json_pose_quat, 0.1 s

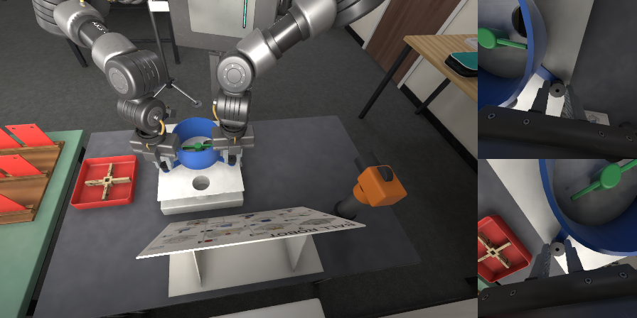R 583 -77 128, 0 0 -100, -4 100 0, 25. L 522 113 127, 0 0 -100, -29 96 0, 27. Base. Camera 906 170 667, -58 -5 -81, -16 99 5
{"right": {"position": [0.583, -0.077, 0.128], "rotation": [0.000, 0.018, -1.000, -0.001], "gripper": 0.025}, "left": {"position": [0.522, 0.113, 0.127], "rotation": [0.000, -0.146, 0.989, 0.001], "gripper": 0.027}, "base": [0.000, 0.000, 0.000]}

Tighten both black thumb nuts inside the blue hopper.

{"right": {"position": [0.583, -0.077, 0.127], "rotation": [0.001, 0.136, -0.991, -0.001], "gripper": 0.040}, "left": {"rotation": [0.001, -0.265, 0.964, -0.003], "gripper": 0.041}}
